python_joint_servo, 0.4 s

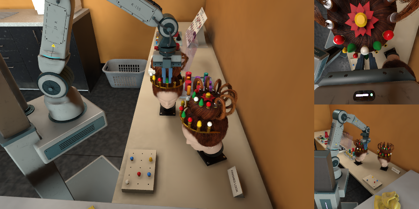R joints 44 15 1 109 0 56 -80, 391 -302 236, 0 0 -100, 62 -78 0, 13. Torso joints 518. Base. Camera -176 -779 674, 57 55 -61, 68 -74 -2
arm.servo_j([0.760, 0.270, 0.023, 1.899, -0.009, 0.970, -1.402])
arm.gripper.move(0.013)
torso.move(0.518)
base.move(0.000, 0.000, 0.000)

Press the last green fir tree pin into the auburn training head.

arm.servo_j([0.760, 0.265, 0.023, 1.904, -0.008, 0.970, -1.402])
arm.gripper.move(0.028)
